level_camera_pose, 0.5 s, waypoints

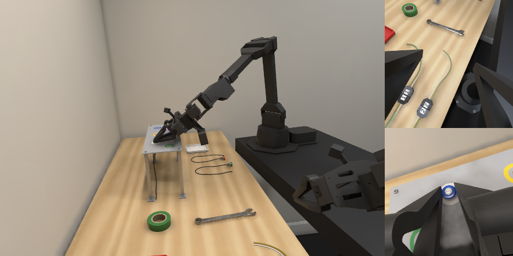R -129 273 783, -80 60 -1, -2 -1 100, 16. L 197 253 385, -37 64 68, 92 13 37, 66. Camera 443, -2 29 96, 100 5 0
R468568446420560499498499600016 L549563346463564568592513537066

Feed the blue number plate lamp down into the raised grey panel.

R468568446419559499498499600031
